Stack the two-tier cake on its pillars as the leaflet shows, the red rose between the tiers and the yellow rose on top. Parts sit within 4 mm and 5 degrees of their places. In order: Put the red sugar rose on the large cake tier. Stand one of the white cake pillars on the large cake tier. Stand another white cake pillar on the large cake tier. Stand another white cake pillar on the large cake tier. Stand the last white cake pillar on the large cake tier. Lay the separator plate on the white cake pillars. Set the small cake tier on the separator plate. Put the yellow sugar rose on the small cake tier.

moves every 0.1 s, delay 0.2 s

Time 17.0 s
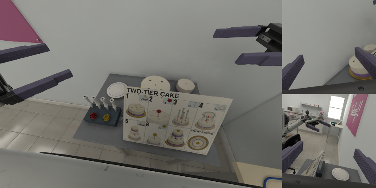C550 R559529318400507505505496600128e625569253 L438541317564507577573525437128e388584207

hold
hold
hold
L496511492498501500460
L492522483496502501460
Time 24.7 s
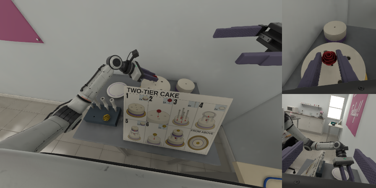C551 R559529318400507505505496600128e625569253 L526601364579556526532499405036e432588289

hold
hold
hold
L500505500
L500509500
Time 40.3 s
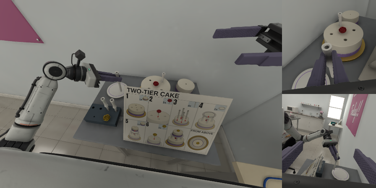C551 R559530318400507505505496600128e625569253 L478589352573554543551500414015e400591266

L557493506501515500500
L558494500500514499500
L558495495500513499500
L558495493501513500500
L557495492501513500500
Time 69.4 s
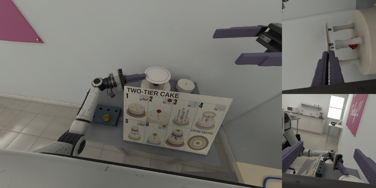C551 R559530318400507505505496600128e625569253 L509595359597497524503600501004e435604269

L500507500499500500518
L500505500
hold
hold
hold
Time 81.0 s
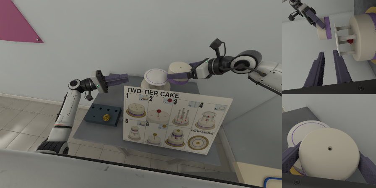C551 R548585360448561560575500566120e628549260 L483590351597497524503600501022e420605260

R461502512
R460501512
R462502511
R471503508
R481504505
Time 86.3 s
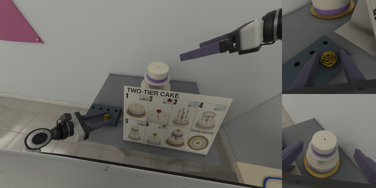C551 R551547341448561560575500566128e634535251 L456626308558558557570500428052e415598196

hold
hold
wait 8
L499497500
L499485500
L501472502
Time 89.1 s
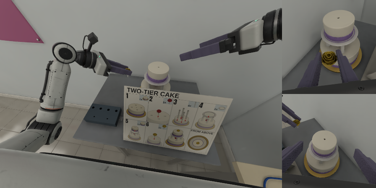C551 R551547341448561560575500566128e634535251 L490577356570558541550500413036e416590281

L550476511500506500500
L551476509500505499500
L550478508501505499500
L547484507501505499500
L542493506501505499500
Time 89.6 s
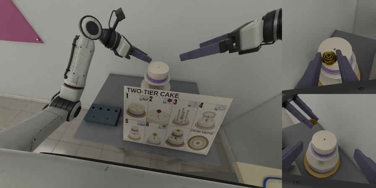C551 R551547341448561560575500566128e634535251 L518563363574559532540500408036e434578298

L528507504
L514518502
L505515501
L502506500
hold
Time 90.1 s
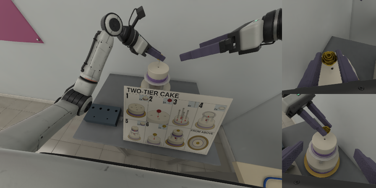C551 R551547341448561560575500566128e634535251 L528567365576558530537500407036e442576299

hold
L499504499
L499508498
L499510499
L499510500
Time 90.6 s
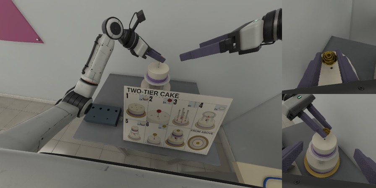C551 R551547341448561560575500566128e634535251 L528569364576558530537500407036e442578298

L500511500
L500513500
L500514500
L500513500500500500516
L500508500
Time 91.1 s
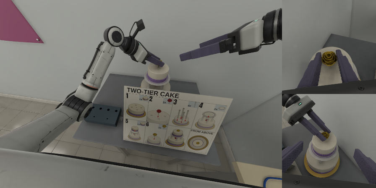C551 R551547341448561560575500566128e634535251 L528575364576558530537500407036e441581296

hold
hold
hold
hold
hold
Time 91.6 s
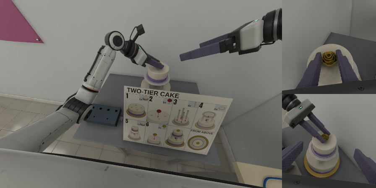C551 R551547341448561560575500566128e634535251 L528577364576558530537500407052e441583295

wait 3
L492489497
L483477494500500500540
L476466494500500500540
L472460496499501500540
L471456498500501500540
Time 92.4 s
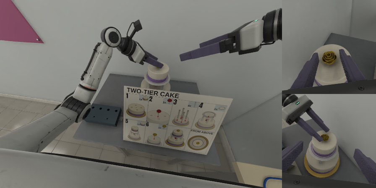C551 R551547341448561560575500566128e634535251 L523571363576558530537500407052e438580296

L472457498500500500524
L477465498
L484474499
L492486500
hold
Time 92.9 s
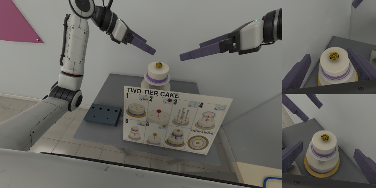C551 R551547341448561560575500566128e634535251 L509550361576557530537500407100e433569302

hold
hold
hold
hold
L500500500
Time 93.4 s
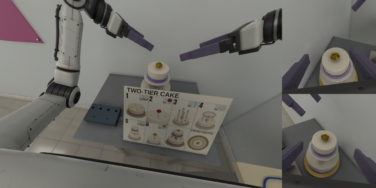C551 R551547341448561560575500566128e634535251 L508547361576558530537500407100e432568302

hold
hold
hold
hold
hold
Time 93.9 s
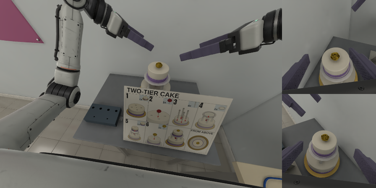C551 R551547341448561560575500566128e634535251 L508547361576558530537500407100e432568302

done
